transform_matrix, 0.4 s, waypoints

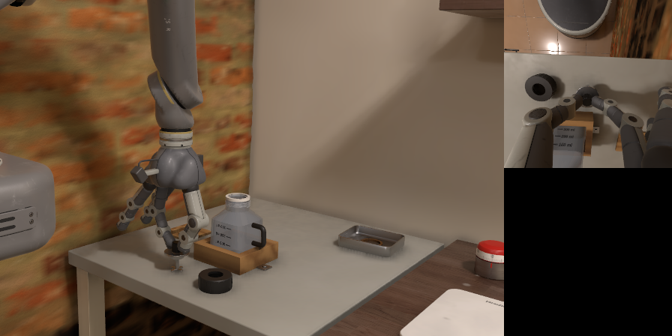R 537 140 63, 0 -1 -100, 0 100 -1, 14, tips 0 -21 176, 30 120 161, 0 16 177, -30 120 161. Base. Camera -159 -594 420, 76 61 -21, 63 -78 3
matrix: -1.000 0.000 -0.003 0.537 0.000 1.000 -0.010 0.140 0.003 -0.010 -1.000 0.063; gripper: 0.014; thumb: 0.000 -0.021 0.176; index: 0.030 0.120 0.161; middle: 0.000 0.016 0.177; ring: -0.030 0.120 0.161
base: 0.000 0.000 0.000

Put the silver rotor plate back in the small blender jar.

matrix: -1.000 0.000 -0.002 0.537 0.000 1.000 -0.010 0.140 0.002 -0.010 -1.000 0.121; gripper: 0.000; thumb: 0.000 -0.014 0.172; index: 0.030 0.108 0.169; middle: 0.000 0.004 0.173; ring: -0.030 0.107 0.169
